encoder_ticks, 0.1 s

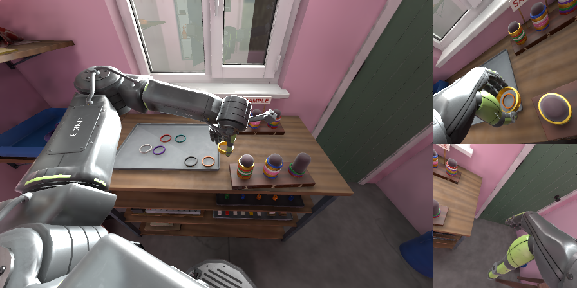R joints 116 69 -72 96 87 -98 26, 450 -385 354, 0 0 -100, 100 0 0, 96, tips 15 -12 123, 21 106 124, 4 106 125, -13 107 122, -28 104 102. L joints 108 35 -101 118 -111 98 -67, 460 147 144, -1 1 -100, -84 -54 1, 52, tips 15 -12 125, 21 -80 125, 4 -79 125, -12 -73 122, -28 -75 109. Torso joints 316. Base. Head 23 43. Camera 98 31 509, 67 28 -68, 39 -92 0
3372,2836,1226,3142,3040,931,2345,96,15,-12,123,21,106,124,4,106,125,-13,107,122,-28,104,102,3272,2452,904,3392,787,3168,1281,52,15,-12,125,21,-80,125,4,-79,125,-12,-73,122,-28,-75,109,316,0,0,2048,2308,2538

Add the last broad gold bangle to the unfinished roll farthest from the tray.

3372,2836,1226,3143,3040,931,2345,96,15,-12,123,21,106,124,4,106,125,-13,107,122,-28,104,102,3263,2378,922,3336,776,3120,1209,38,16,-23,124,21,-71,125,4,-75,124,-12,-74,122,-27,-75,109,316,0,0,2048,2308,2538
